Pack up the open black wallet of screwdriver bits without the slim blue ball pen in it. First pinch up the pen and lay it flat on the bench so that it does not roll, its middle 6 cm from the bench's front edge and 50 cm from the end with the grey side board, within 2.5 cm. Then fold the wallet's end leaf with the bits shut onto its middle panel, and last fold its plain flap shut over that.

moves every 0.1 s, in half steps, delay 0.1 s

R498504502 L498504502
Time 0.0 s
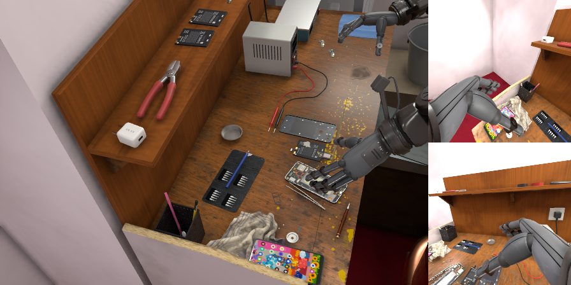C548 R572674483448554434416479549080t513490603i518589604m503590605r489590602e658601483 L532659379443565550561492579081t513510603i518411604m503411605r489410602e619587335

R498508502 L498508502
R498520502e513508491 L496522502e516518483
R498538502e513526491 L496538500e516536483
R496552500e511538493 L498550500e516544485
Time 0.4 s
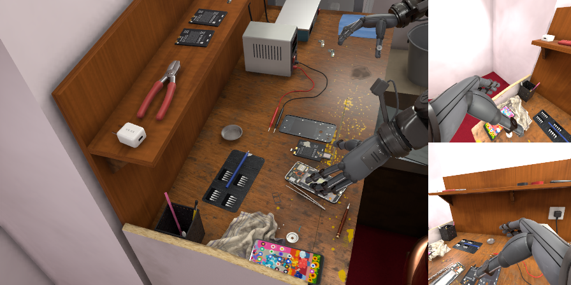C548 R572677483448554434416479549080t513490603i518589604m503590605r489590602e658603483 L532662379443565550561492579081t513510603i518411604m503411605r489410602e619588335

R496554502e508538497 L498554502e513542489
R498548502e511534493 L498550502e513540487
R498544502e513532491 L496544502e516540483
R498544500e513532491 L496542500e516542483
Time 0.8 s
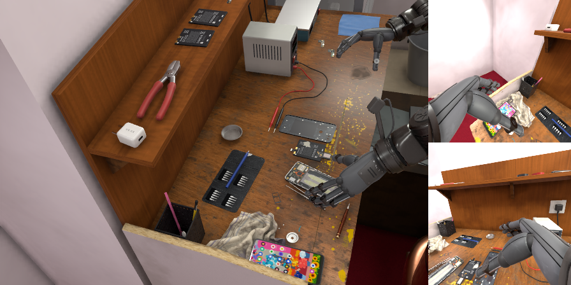C548 R571686483448554434416479549080t513490603i518589604m503590605r489590602e658613484 L532671379443565550561492579081t513510603i518411604m503411605r489410602e618598336

R498536502e515528487 L496536500e520540480
R498520502e517514486 L498520502e520528478
Le518510482
L498502500
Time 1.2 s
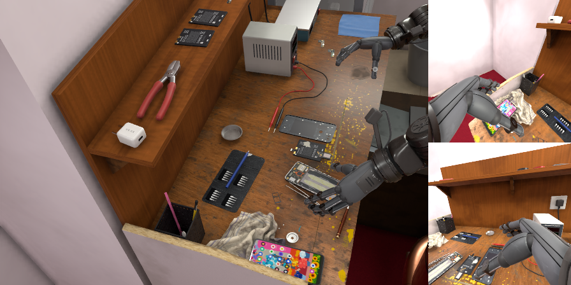C548 R572693483448554434416479549080t513490603i518589604m503590605r489590602e659620483 L532677379443565550561492579081t513510603i518411604m503411605r489410602e619606335

hold
hold
hold
Rm500497500
Ri498500500m500480498r500487501
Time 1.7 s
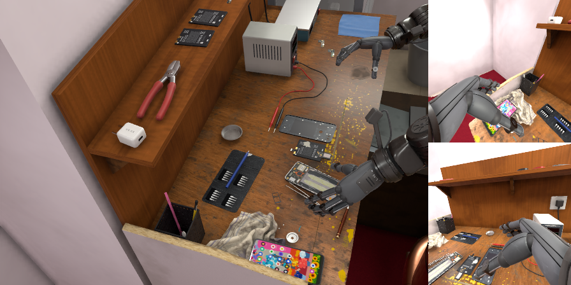C548 R572693483448554434416479549080t513490603i518589604m503590605r489590602e659620483 L532677379443565550560492579081t513510603i518411604m503411605r489410602e619606335

Ri496500500m501457483r500463494
Ri495500500m502453463r502447471
Rm501470463r502459456
Rm501489477r502482463
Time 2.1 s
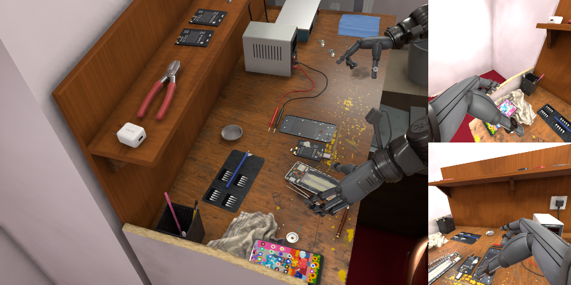C548 R572693483448554434416479549063t513490603i514589604m504542580r490543586e659620483 L532677379443565550561492579081t513510603i518411604m503411605r489410602e619606335

Rr501496482
Rm500499495r500499494
Rr500500496
Lm500503500
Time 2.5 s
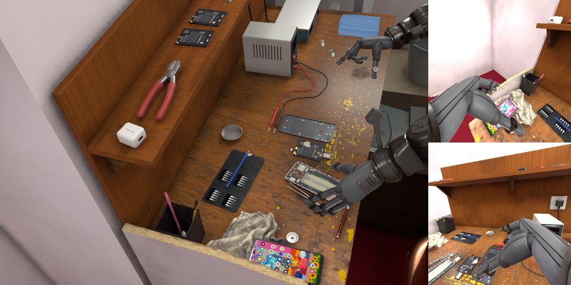C548 R572693483448554434416479549060t513489603i513587604m505537565r492533559e659620483 L532677379443565550561492579081t513510603i518411604m503411605r489410602e619606335

Li498500500m500520498r500513501
Li496500500m501543483r500537494
Li496500500m502547463r502553471
Li497500500m501530463r502541456
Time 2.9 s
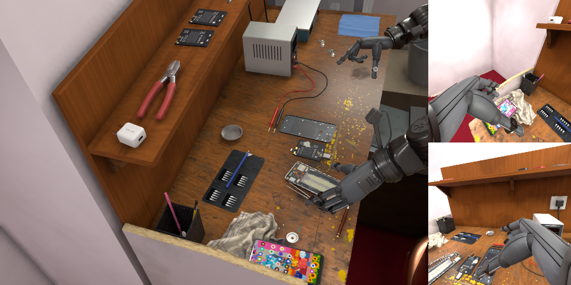C548 R572693483448554434416479549060t513489603i513587604m505537562r491534556e659620483 L532677379443565550561492579076t513510603i516411604m504432602r489425603e619606335

Lm501511477r502520464
Lr501504482
Lm500501495r500501494
R496504500t500503501i500497501 Lr500500496
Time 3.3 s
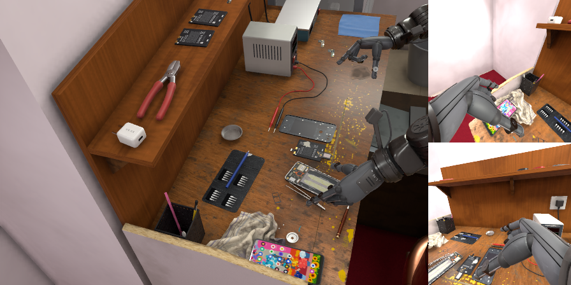C548 R572693483448554434416479549060t513489603i513587604m505537562r491534556e659620483 L532677379443565550560492579061t513511603i513411604m505463566r491467560e619606335

R467516487502500496500t500509500i500490497 Lr500499497
R431530467507500491500t500511497i500488493 Lr500499498
R410540457511502487500t500512492i500489488
R406542457511502487500t500512487i500491489
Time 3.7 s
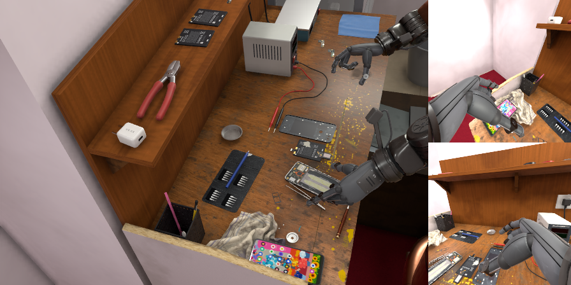C548 R562697479450558435415481549043t513500603i513575601m505537562r491534556e654622484 L532677379443565550560492579061t513511603i513411604m505463562r492466556e619606335

R408540455511502487500t500511489i501490493
R408540457511502487500t500511493i501490497
R406542455511502487500t501510497i501491499
R408542457511502487500t501511500
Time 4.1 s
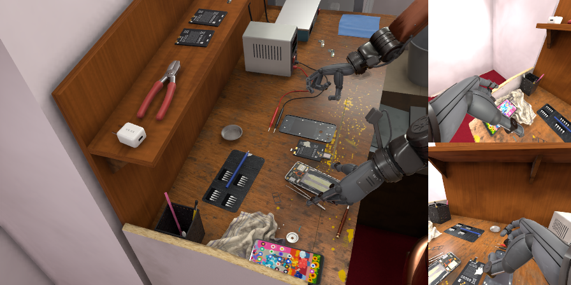C548 R543705469456568441414485548024t513513591i513563592m505537562r491534556e639627483 L532677379443565550560492579061t513511603i513411604m505463562r492466556e619606335

R408540457511502487500t501508500i501495500
R408540457511502489500t500498500i501497499
R408540459511502489500i500498500
R406540459511502487500t500500499i500499500
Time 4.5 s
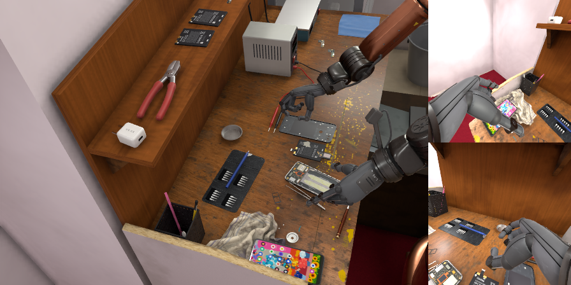C548 R527712460461575446413489548013t514521591i514557591m505537562r491534556e622635476 L532677379443565550560492579061t513511603i513411604m505463562r492466556e619606335

R406540459511502487500t501503500
R404540454511502489500t500504500
R404540454511502489500t500503499i500496499
R404542456511502489500t500508497i501490496m500500498r500500498
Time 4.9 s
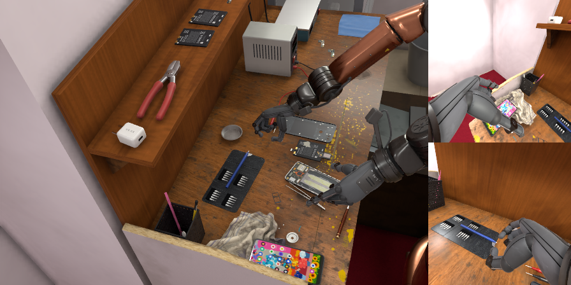C548 R508720451467582453413493548013t514521590i514557591m505537562r491534556e607647466 L532677379443565550560492579061t513511603i513411604m505463562r492466556e619606335

R417536466509500491500t500501500i500499500m501500500r500499500
R436528476507500493500i499503501m500500501r500500501e470554457
R461516488504502496500r500500501e481520464
R478506494
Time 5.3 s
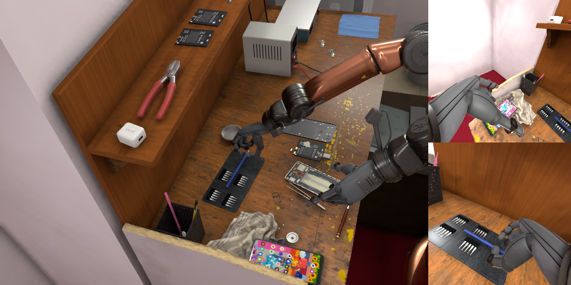C548 R491728442474587458413497548009t514524590i515555591m505537562r491534556e597666458 L532677379443565550560492579061t513511603i513411604m505463562r492466556e619606335

hold
hold
hold
hold
hold
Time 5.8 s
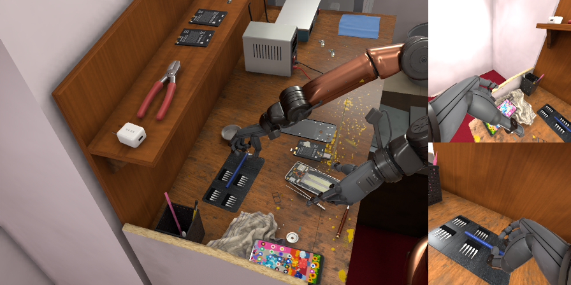C548 R490728442474587459413497549011t514523590i514556591m505537563r491534556e595668455 L532677379443565550561492579061t513511603i513411604m505463562r492466556e619606335

R490506503
hold
hold
hold
R479526492
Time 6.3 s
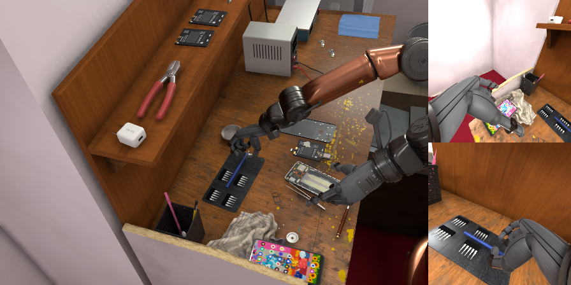C548 R490728442474587459413497549011t514523590i514556591m505537563r491534556e595669455 L532677379443565550561492579061t513511603i513411604m505463562r492466556e619606335

R466548483502502498500
R471554485
R482540494
R490528501
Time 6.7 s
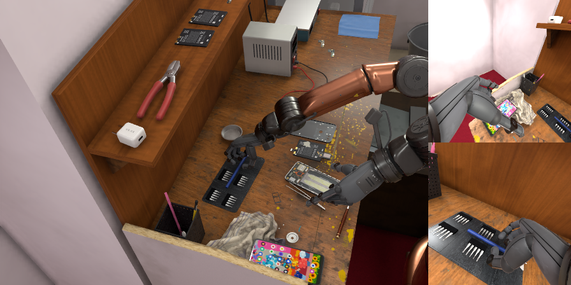C548 R487734440474588460413497550011t514523590i514556591m505537563r491534556e593679450 L532677379443565550560492579061t513511603i513411604m505463562r492466556e619606335

R490522501
R490514501
hold
R490510501
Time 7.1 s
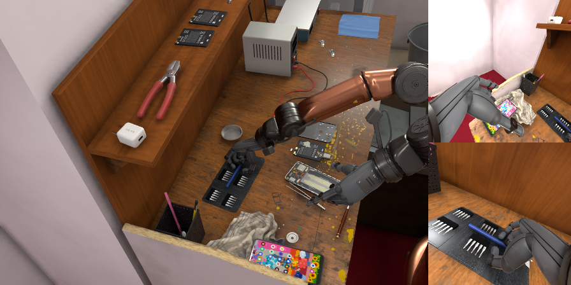C548 R486739440473588460413497550011t514523590i514556591m505537563r491534555e593682450 L532677379443565550561492579061t513511603i513411604m505463562r492466556e619606335

hold
hold
Rt501505500i501495500
hold
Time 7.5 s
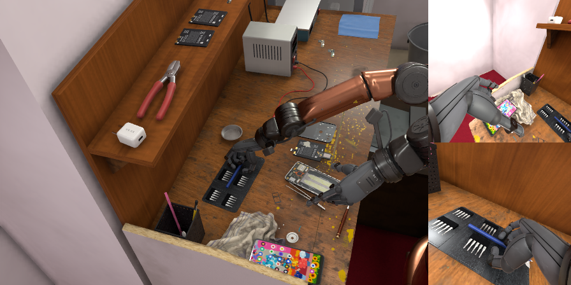C548 R486739440473588460413496550011t514523590i514556591m505537563r491534555e593682450 L532677379443565550561492579061t513511603i513411604m505463562r492466556e619606335

Rt500504500
Rt500502500i500495500
Ri500495500
Rt500501500i500497500
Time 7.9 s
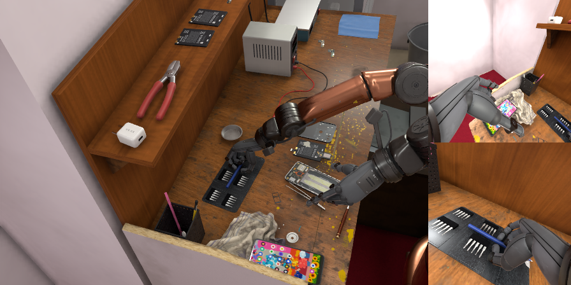C548 R486739440473588460413496550004t515527590i515551592m505537563r491534555e593682450 L532677379443565550561492579061t513511603i513411604m505463562r492466556e619606335

Rt500498499i500499499
Rt500501499i500498498m500500498r500500499
Rt500503498i501495497m500500497r500500498
Rr500500498
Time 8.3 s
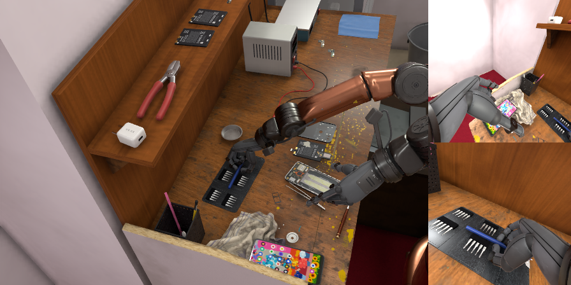C548 R486739440473588460413496550003t515527590i515549591m505537562r491534555e593682450 L532677379443565550561492579061t513511603i513411604m505463562r492466556e619606335

Rt501505498i501494498m500500497r500500498
Rm500500497r500500498
R490506501r500500498
R490498501t500505499i501495498m500500497r500500498
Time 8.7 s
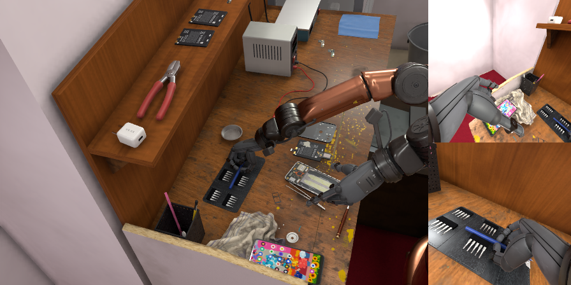C548 R486739440474588460413497550000t515530589i516546590m505537559r491534552e593682450 L532677379443565550561492579061t513511603i513411604m505463562r492466556e619606335

R490486501r500501498
R490470503t500503500i501497499m500500498r500501498
R490462503t500501500i500498499m500501498
R490476501m500501499r500501500
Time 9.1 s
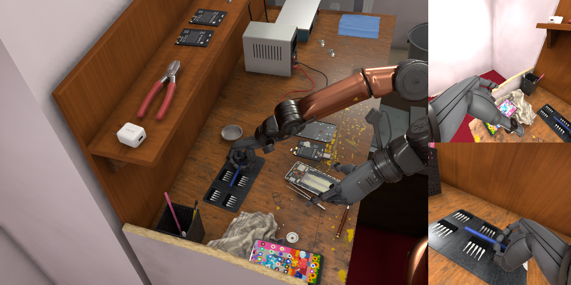C548 R486736440474588460413497550000t515530590i516546591m505537555r491535549e593679450 L532677379443565550560492579061t513511603i513411604m505463562r492466556e619606335

Rm500500501
R490502501t500503499i500497499r500500501
hold
R492498501 L494506503498502500500t500495501i500504501
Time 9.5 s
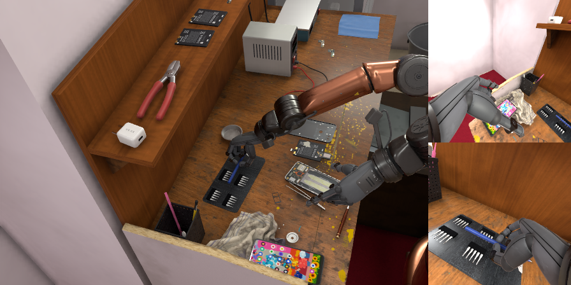C548 R486732440474588460413497550000t514530590i516546591m505537555r491535549e593677451 L532677379443565550561492579061t513511603i513411604m505463562r492466556e619606335

R510476503500498500500 L479514510492512501500
R533454507 L464524517484524502500t500494501i500506501
R557456516500498500500i501496498 L458530520480530502500t500494501i500506501
R570476521498496498500i501497498 L456530520480530502500t500485502i500515502m500500498r500500498
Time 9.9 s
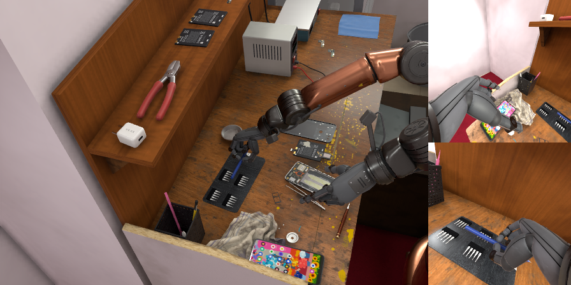C548 R490727440474588460413496549000t514530590i516546592m505537555r491535549e595666454 L528680381447568551568497574053t513506604i513416605m505463562r492466556e616606337

R576488526498496498500i501496498 L454530522480530502500t500495501i500506501m501500500r500500499
R578494526498496498500t501504498 L456530522480530502500t500487501i500513501m500500498r500500498
R580496524500496498500i501495497m500501499r500501499 L456530520480530502500t500502500i500499500m500500501r500500501
R578500524500496498500t501505498i501494497m500501498r500501498 L456530520480530502500t500493500i500507500m500500498r500500499
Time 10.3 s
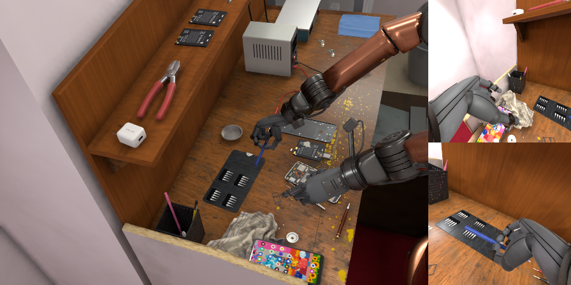C548 R507722445474587459412497548000t515530590i516546592m505537556r491535549e604646459 L519686385457575551582508556038t513496606i513427607m505463561r492466554e608609343

R576500526500496498500t501506497i501494496e545432492 L456530520480530502500t500509498i500490498m500500501r500500501
R576502526500496498500m500500498e546440501 L458530522482530502500m500500501r500500501
R580502526500496498500 L457530524480530502500
R578502524500496498500r500500499 L456532522480530502500
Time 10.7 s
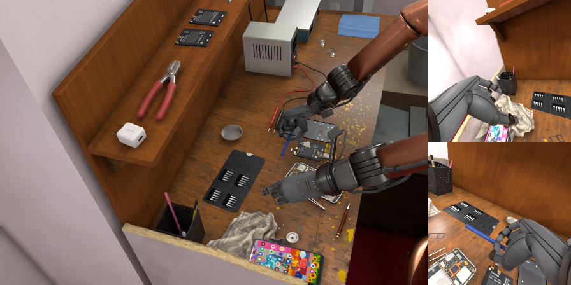C548 R525722450475588458411497546000t515530590i516545592m505538554r491536548e612634458 L511692389467582547592517535042t513498605i513424606m505463561r492466555e599613347

R578504524500496498500t500505498 L455532524480530504500t500501500
R578506526500496498500t501506497 L455532524481530504500
R578508526498496500500 L455532524482530502500
R576510524498496500500e546470521 L456532522480530502500
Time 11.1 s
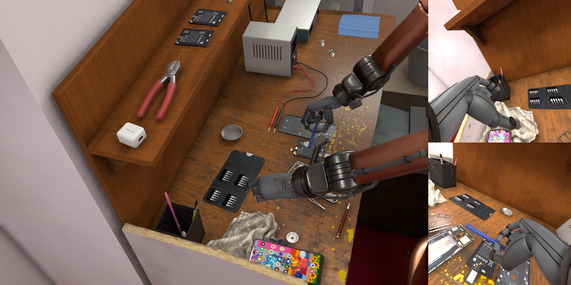C548 R542722456477588458410497544000t515530590i516545592m505538553r491536547e620626459 L502699394475588540597523510047t513502604i513420605m505463562r492466555e590620350

R576516524500496498500t500504498i500495497e544474522 L456534522480530502500
R574524523500496498500t500502499i500497498m500500501r500500501 L455536524480530502500
R566542521m500500502r500500502 L454538522480530502500
R551556513r500499502 L453540524480530502500
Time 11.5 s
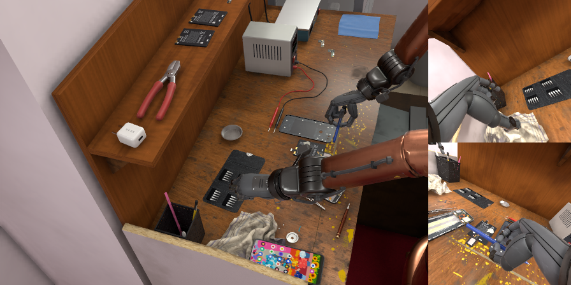C548 R559725461478588457409497541000t515530590i516545592m505538553r491536547e626622464 L493706398482593531596523485047t513502604i513420605m505463562r492466555e580629352

R533556507m500500502r500499502 L451544523482530502500
R518546504 L451548523482530502500
R508538503 L447560523480530504500
R502534502 L445570525480528504500
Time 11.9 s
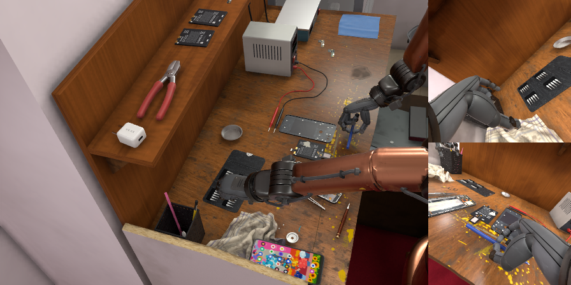C548 R568735462478588457409497541000t515530590i516545591m505537555r491535549e622627466 L484714402486597520590521461047t513502604i513420605m505463562r492466555e571642353

R498520502 L452564521486524503500
R498508502 L462548514490516501500
L477526506494508501500
hold
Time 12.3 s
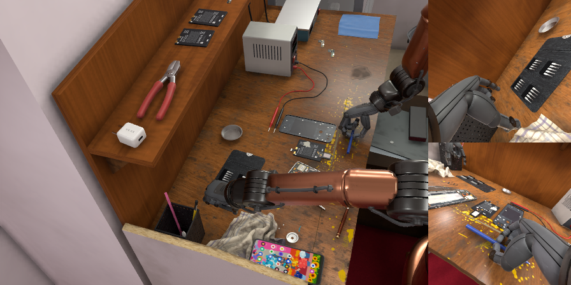C548 R568739462478588457409498541000t515530590i516545591m505537555r491535549e619630466 L475727406488599510581516443047t513502604i513420605m505463562r492466555e563661358

hold
hold
hold
L494504503
L492506503
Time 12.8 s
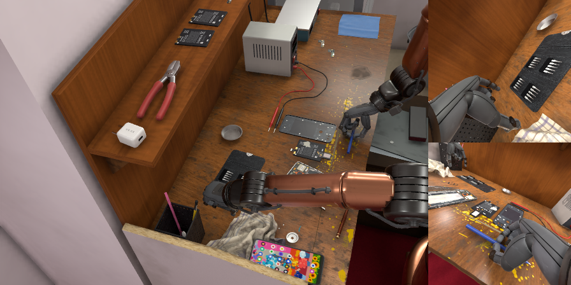C548 R568739462478588457409498541000t515530590i516545591m505537555r491535549e619630466 L474728406487599509580516442047t513502604i513420605m505463562r492466555e563663359

L490506503
hold
hold
hold
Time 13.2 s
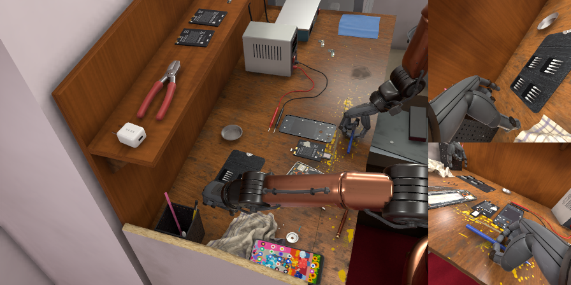C548 R568739462478588457409498541000t515530590i516545591m505537555r491535549e619630466 L474728407487599510580516442047t513502604i513420605m505463562r492466555e563664359

Rt500501499i500499499
Rt501500500i500499500
Rt500498500i500502500
Rt500495501i500504500
Rt499493501i499509500m500500502r500500502
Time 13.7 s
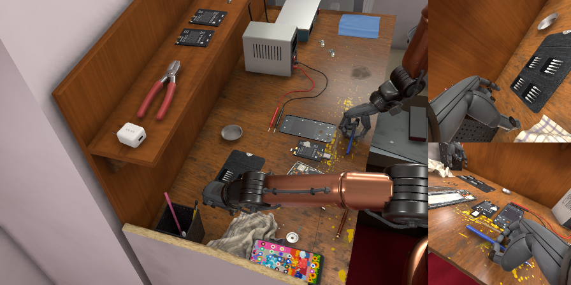C548 R568739462478588457409498541001t515529590i516546592m505537555r491535549e619630466 L474728407487599510580516442047t513502604i513420605m505463562r492466555e563664359

Rt500496500m500499504r500499504
Rt500499500m500500505r500499504
Rm500500504r500499504
R496494502t499500500i500501500m500500503
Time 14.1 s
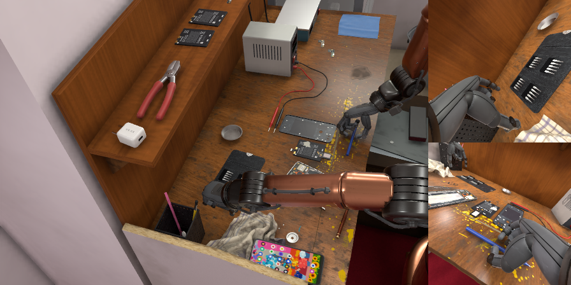C548 R568739462478588457409498541009t515524591i515554592m505537560r492534553e619630466 L474728407487599510580516442047t513502604i513420605m505463562r492466555e563664359

R496478502t500499500
R482458498t499489501i499511500
R458440496502500502500t499484506i498521508m500500501
R430444493504500504500t499482511i498523512
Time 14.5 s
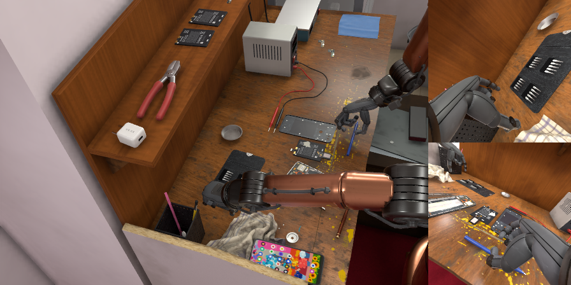C548 R566732462478588457409497541017t514519591i514560592m505537562r492534555e622627465 L474728407487599510580516442047t513502604i513420605m505463562r492466555e563664359

R410464493505502509500t499483510e500490478
R400480494507502509500
R396488496507502511500
R394490496507502511500
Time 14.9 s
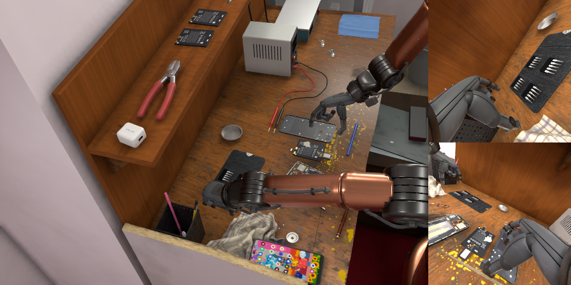C548 R550725461474588460409491541045t513501602i512580604m505537562r492534555e621625461 L474728407487599509580516442047t513502604i513420605m505463562r492466555e563664359

R396494496507504511500
R396496496507504511500e463526466
R396496496509504513500e463530470
R394498496509504513500
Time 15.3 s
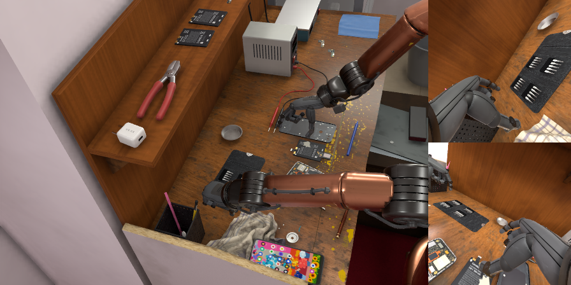C548 R525722459465587466412481543047t513499603i512580604m505537562r492534555e612633455 L474728407487599510580516442047t513502604i513420605m505463562r492466555e563664359

R394500494507502511500
R392502493507502511500
R394504496507504511500
R394512494507504511500
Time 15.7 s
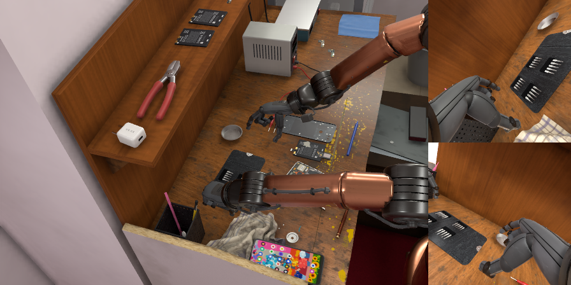C548 R502721458457586472415472544047t513499603i512580604m505537562r492534555e602645451 L474728407487599509580516442047t513502604i513420605m505463562r492466555e563664359

R396524494507502511500
R412538495505502509500 L493514505496502498500
R440548498 L491534509486502497500
R466546499 L488544515480502496500
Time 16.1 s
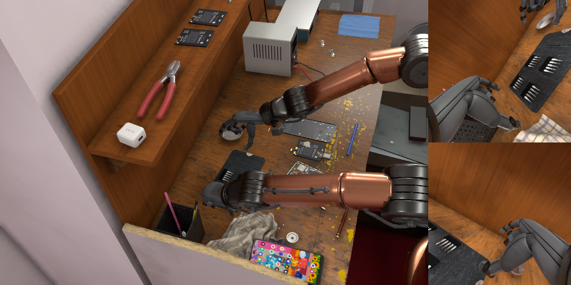C548 R485725457451584476417465544047t513499603i512580604m505537562r492534555e594666449 L474729407488599509580515442047t513502604i513420605m505463562r492466555e563665360

R482536502 L490540521480498496500
R488528503 L490530519484496496500
R490522503 L490524517488498499500
R490516503 L491518511492500499500
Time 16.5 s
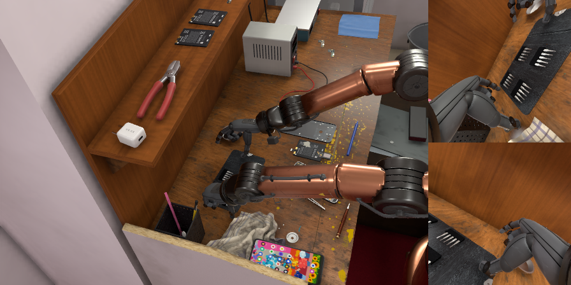C548 R481732457451584476418464544047t513499603i512580604m505537562r492534555e593676450 L473737410491599494581504441047t513502604i513420605m505463562r492466555e563673370

hold
hold
Rt498499501
hold
Rt498498500 L493508507502502498500t501499500
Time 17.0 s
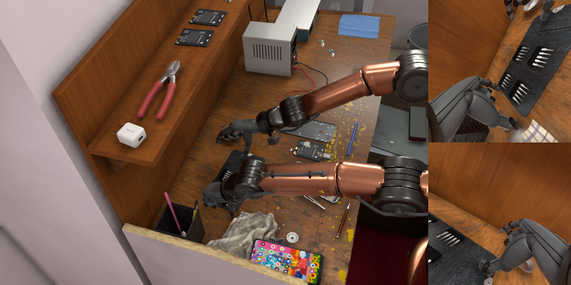C548 R482732457451584476418464544046t514499603i512580604m505537562r492534555e593677450 L473737410490599492581503441048t512502604i513420605m505463562r492466555e563676372

Rt496498500 L499506514506506497500i500500501
L501504514514508497500t502499500
L499500508524508502500
Rt498498499 L499496506527508507500
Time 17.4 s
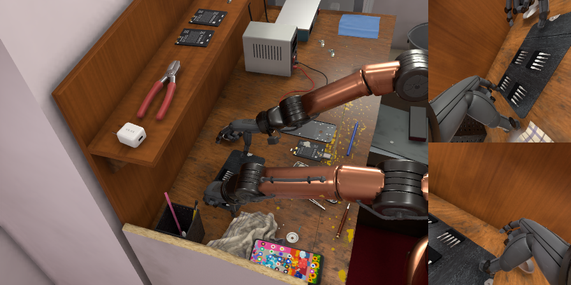C548 R481732456451584476418464544046t512499604i512580604m505537562r492534555e593676450 L474737412491600499578507438048t512502604i511420606m505463562r492466555e563675370

Rt498497499 L499494506529508507500i502500500
L497490506527506507500
Rt496497499 L495484506523504506500
L497476512516500504500t500500501
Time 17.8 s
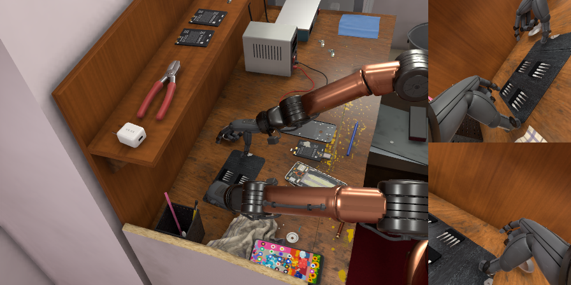C548 R482732457451584476418464544046t513499603i512580604m505537562r492534555e593676450 L475734413486597519575523438047t513501604i513420606m505463562r492466555e561672358

L502470516508494497500t499500500
L502474516503492494500
L499488508
hold
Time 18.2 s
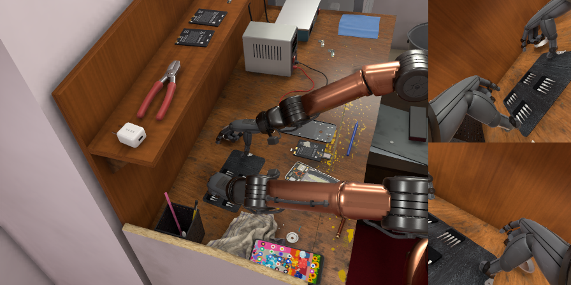C548 R482732456451584476418464544046t513499603i512580604m505537562r492534555e593676450 L476728416486596524577526441047t513501605i513420606m505463562r492466555e562667356

hold
Rt497497499
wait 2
Rt497498500 L492506503
hold
Rt497499500 L494506503
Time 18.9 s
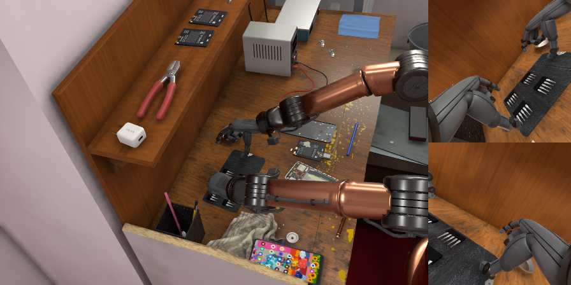C548 R481732456451584476418464544047t512499602i512580604m505537562r492534555e593677450 L476728416487596524577525442047t512501604i513420606m505463562r492466555e562666356

Rt496500500
hold
Rt497500500 L492506499498500500500
Rt497501500 L487516491490498499500
L481526484480498498500
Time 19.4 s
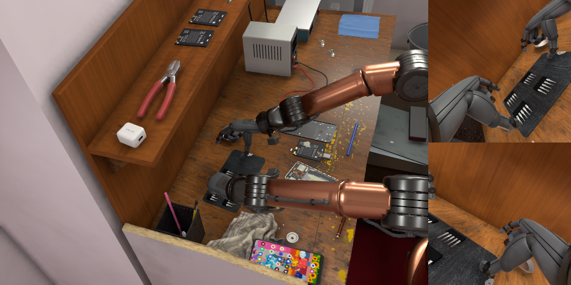C548 R482732456451584476418464544046t512499602i512580604m505537562r492534555e593676450 L476728416487596524577525442047t512501604i513420606m505463562r492466555e562667356

L479534484470496497500
L479536486466494497500
L480534494464494498500
Rt497501500 L482530500468498499500
